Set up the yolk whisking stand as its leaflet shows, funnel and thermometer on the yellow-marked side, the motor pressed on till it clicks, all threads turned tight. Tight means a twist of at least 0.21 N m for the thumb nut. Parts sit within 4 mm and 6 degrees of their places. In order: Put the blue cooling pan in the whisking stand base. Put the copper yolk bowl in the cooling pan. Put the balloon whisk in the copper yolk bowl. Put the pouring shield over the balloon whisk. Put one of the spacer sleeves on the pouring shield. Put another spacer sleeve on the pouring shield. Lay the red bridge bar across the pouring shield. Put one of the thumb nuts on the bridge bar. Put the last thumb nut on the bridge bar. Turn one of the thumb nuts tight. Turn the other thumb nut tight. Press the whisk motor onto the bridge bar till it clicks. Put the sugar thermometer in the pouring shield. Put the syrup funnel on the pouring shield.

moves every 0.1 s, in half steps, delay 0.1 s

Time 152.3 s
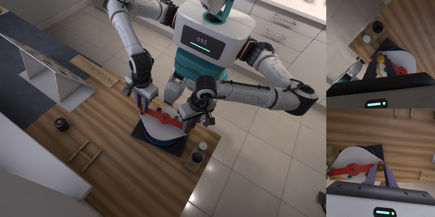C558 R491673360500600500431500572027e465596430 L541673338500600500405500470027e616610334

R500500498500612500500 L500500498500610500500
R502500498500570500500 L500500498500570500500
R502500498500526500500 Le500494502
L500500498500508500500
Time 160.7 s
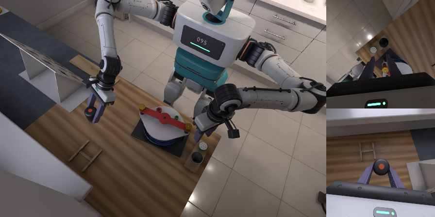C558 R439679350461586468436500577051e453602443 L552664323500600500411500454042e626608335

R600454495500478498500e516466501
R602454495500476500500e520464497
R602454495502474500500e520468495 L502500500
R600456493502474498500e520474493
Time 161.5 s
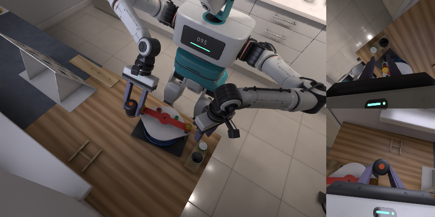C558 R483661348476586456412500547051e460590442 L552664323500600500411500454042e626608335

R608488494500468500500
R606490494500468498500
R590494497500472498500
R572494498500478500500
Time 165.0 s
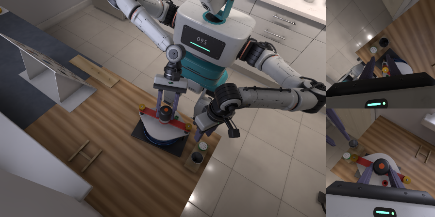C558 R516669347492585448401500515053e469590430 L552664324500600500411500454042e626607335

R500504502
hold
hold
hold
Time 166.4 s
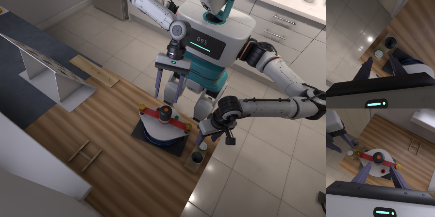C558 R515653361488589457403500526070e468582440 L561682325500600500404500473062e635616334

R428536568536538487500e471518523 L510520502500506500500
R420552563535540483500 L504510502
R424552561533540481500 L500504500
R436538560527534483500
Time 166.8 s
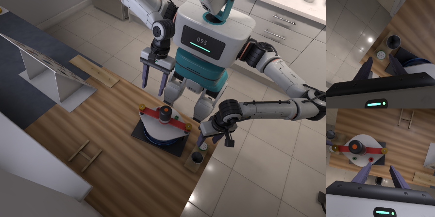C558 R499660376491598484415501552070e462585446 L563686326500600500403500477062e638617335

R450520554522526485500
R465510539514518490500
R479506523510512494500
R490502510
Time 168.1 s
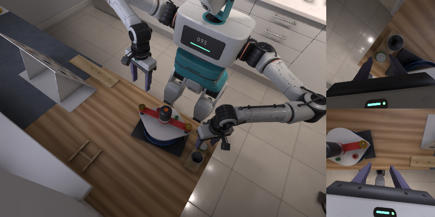C558 R489665386500600500426500567070e454592453 L563695326501600500402501478062e637621334

L500524500
L500512500
hold
hold
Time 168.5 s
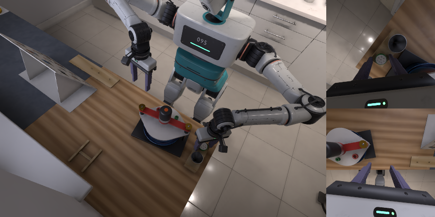C558 R489665386500600500426500567070e454592453 L563698326501600500403501478062e637623334

L500500500500500500460
L500500500500500500460
L500500500500500500460
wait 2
L500500500500500500460
L500500500500500500490
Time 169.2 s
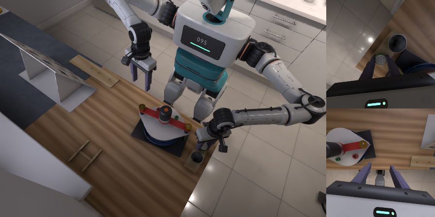C558 R489665386500600500426500567070e454592453 L563698326501600500403501478040e637623334

L500500500500500500490
L500500500500500500490
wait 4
L500468500
L500436500e502472504
L498414502500502500500e502462506
L496406504500504500500e496460506
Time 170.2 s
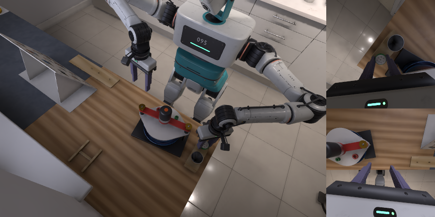C558 R489665386500600500426500567070e454592453 L563692326500600500403500478040e637620334

L486402514500512500500
L475400529500522500500
L465404541500532498500
L458410549502538498500
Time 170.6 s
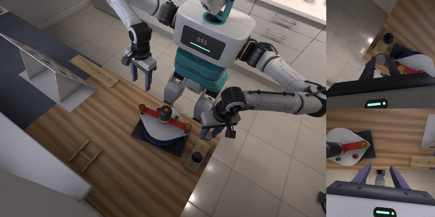C558 R489665386500600500426500567070e454592453 L560671329500600499401500487040e634611335

L450422554502544500500e442456506
L442436554500550500500e436460508
L428466558500554500500e424474509
L418496563502558500500e416490507
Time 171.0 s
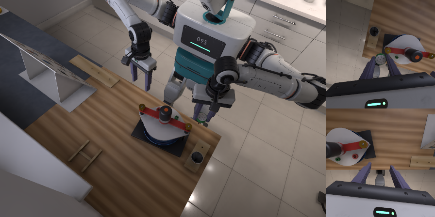C558 R489665386499600500426500567070e454592453 L547652342501600499403501525040e617601337

L424514559502556502500e422502507
L440522550500550502500e438508506
L463534531500532502500e464514501
L482546513500514502500
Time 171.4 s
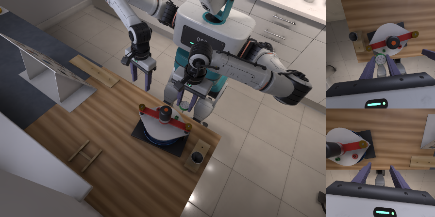C558 R489665386500600500426500567070e454592453 L533655353501600500418501558040e605602338

L496542502
L500530500500502500500
L500514500
L500504500500500500500
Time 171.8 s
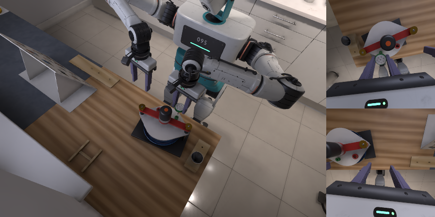C558 R489665386500600500426500567070e454591453 L531663354501600500423501563040e603605337

hold
hold
hold
L500516498
L500534496500500502500
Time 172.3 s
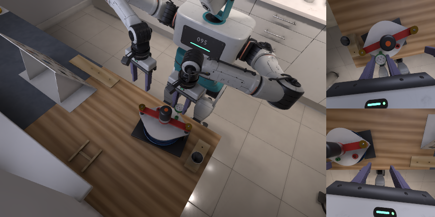C558 R489665386500600500426500567070e454591453 L531664354500600500423500563040e603606336

L500540498
L500540500
L500540500
L500542500e500514496
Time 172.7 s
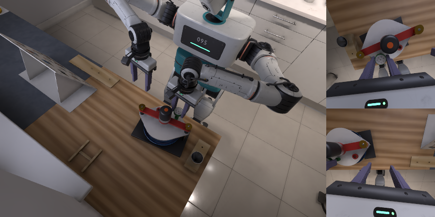C558 R489665386500600500426500567070e454592453 L531672354500600500423500563040e604611335

L500534500
L500526500
L500514500
hold
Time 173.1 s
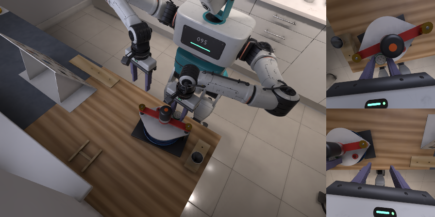C558 R489665386500600500426500567070e454591453 L531679354500600500423500563040e604613334

hold
L500500500500500500512
hold
hold
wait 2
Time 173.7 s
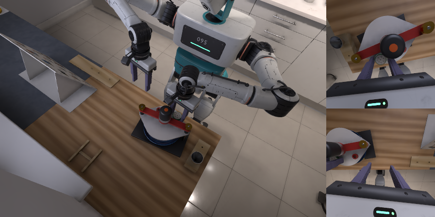C558 R489665386500600500426500567070e454591453 L531679354500600500423500563052e604613334

hold
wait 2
L500472500500498500524
L506444500500496500500
L528436497500488500500
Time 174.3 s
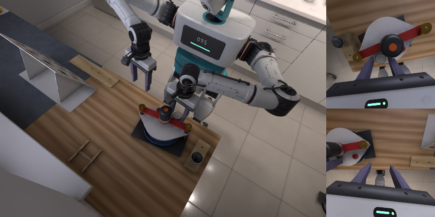C558 R489665386500600500426500567070e454591453 L531675354499600500422500563052e604612334

L556444490500476500500e554472500
L575450473500466500500e576476499
L581458455502460498500e584484501
L570478434502458498500
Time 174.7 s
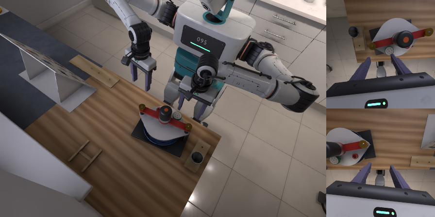C558 R489665386500600500426500567070e454591453 L544663350499600499411499546076e615607335

L555500414500458498500
L539520403500458498500
L523536401500456498500
L505552408500456498500
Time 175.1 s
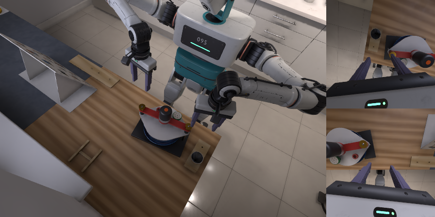C558 R489664386500600500426500567070e454591453 L555666329500600501401500511076e629610334

L489560416498458500500e484522493
L484558431498464500500e482516495
L486548444498470500500
L489534462498478500500
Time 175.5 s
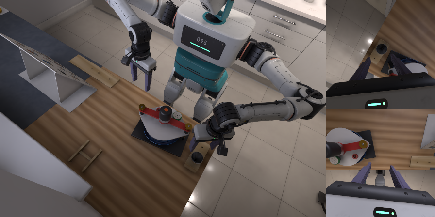C558 R489665386500600500426500567070e454591453 L553677313500600501401500483076e625615333

L493520476498488500500
L496510488498496500500
hold
hold
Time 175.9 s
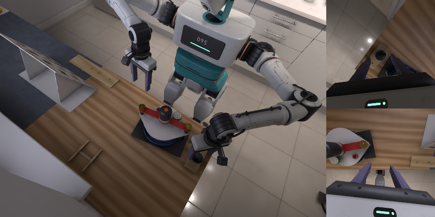C558 R489665386500600500426500567070e454591453 L552680310500600500403500478076e624616332

hold
hold
L500520502
L498540504500498502500
L498548502
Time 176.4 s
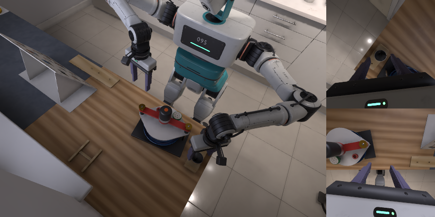C558 R489665386500600500426500567070e454591453 L552684310500600500403500477076e624618332

L500544500
L500534500
L500524500
L500512502
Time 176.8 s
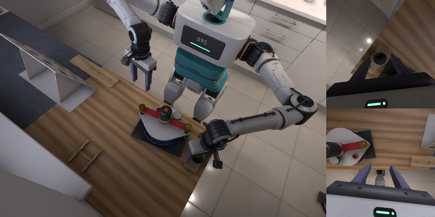C558 R489665386500600500426500567070e454591453 L552692310499600500403499477076e624621332

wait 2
L500500500500500500460
L500500500500500500460
L500500500500500500460
hold
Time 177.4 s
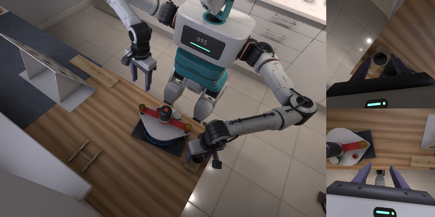C558 R489665386500600500426500567070e454591453 L552693311499600500403499477068e624622332

L500500500500500500460
L500500500500500500490
L500500500500500500490
L500500500500500500490
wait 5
R493500524 L500470500e498480502
R486500551 L498440500
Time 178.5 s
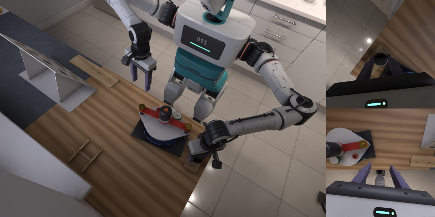C558 R489665386500600500426500567070e454591453 L552693311499600500403499477051e624622332

R482500571500502500500 L496420504500504500500
R481500575 L494414508500510500500
R482500567 L489410518500514500500
R486500553e492510554 L481408533500516498500e480456509
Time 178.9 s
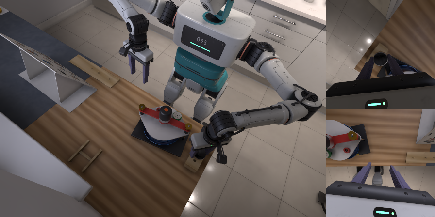C558 R485665400500600499427500568070e450594466 L551677311499600500402499480051e624615333

R489500536 L475410543500516498500e472450513
R493500522 L472414551500514500500
R498502510 L468422557500512500500
L466426563500512500500
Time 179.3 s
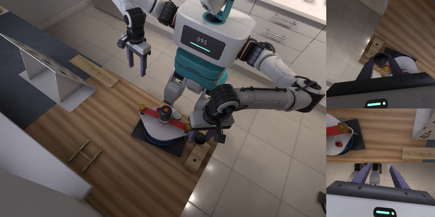C558 R483665408500600499427500568070e448596475 L546657320499600500400499492051e619605335

R500500500 L464434571500512500500
L465444577500512500500
L465460585502510500500e463468519
L465474593502510500500e463468521
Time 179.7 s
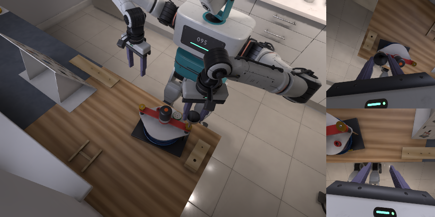C558 R483665409500600500427500568070e448596475 L537642338499600499400499502051e608596339

L463488595500510500500
L457500591500510500500
L442516574502510500500
L430530556502510500500e433504520
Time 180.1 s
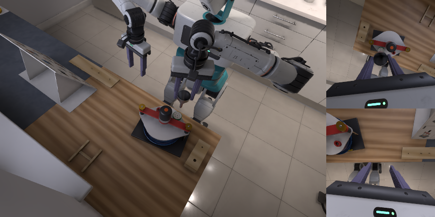C558 R483665409499600500427500568070e448596475 L530640355500600499400500508051e601593343

L425542531502508500500e433512520
L428550508500506502500e441522516
L450554498500504502500e462526505
L474554497500504502500e486526494
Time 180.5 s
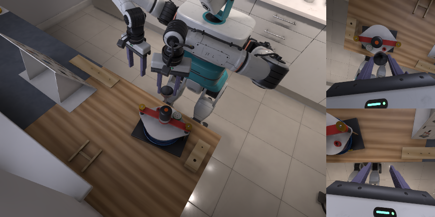C558 R483665409499600500427500568070e448596475 L513650363501600500401501515051e584597347

L492540498
L500526498
L500512498
hold
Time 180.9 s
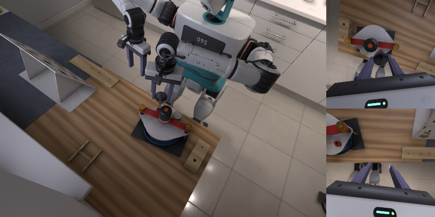C558 R483665409500600500427500568070e448596475 L511657363500600500401500516051e584600346

hold
hold
hold
L500518504
L498538508
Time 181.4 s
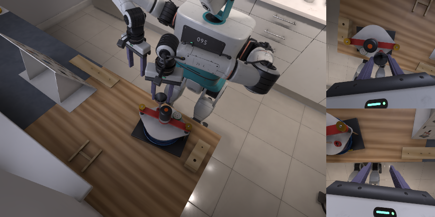C558 R483665409500600500427500568070e448596475 L511658363500600500401500516051e584600346

L498542506
L500538502
L500538500e500514494
L502540500e500510496
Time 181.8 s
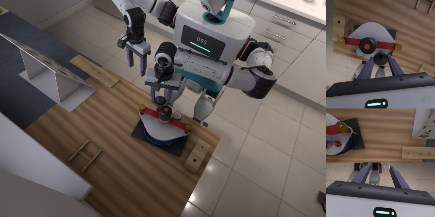C558 R483665409500600500427500568070e448596475 L511668364500600500401500516051e583605344

L500534500
L500524500
L500512500
hold
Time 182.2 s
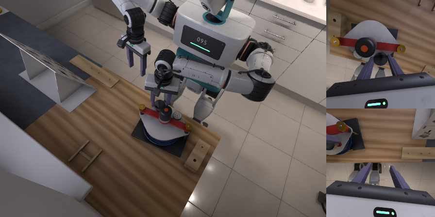C558 R483665409500600500427500568070e448596475 L511673364500600500401500516051e583606343

hold
hold
L500500500500500500513
hold
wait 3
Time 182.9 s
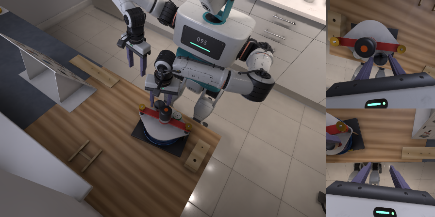C558 R483665409500600500427500568070e448596475 L511673364500600500401500516064e583607343

hold
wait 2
L500472500
L502442502
L508422514
